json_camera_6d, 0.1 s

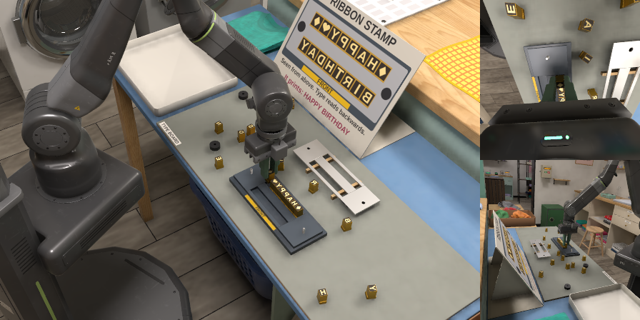R 68 25 1364, 1 69 72, 85 -39 36, 15. Base. Camera 1072, -1 -69 -72
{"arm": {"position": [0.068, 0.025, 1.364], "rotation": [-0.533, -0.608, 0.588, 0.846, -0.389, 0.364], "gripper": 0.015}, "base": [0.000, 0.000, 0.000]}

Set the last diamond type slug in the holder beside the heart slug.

{"arm": {"position": [0.070, 0.027, 1.365], "rotation": [-0.533, -0.608, 0.588, 0.846, -0.390, 0.364], "gripper": 0.000}, "base": [0.000, 0.000, 0.000]}
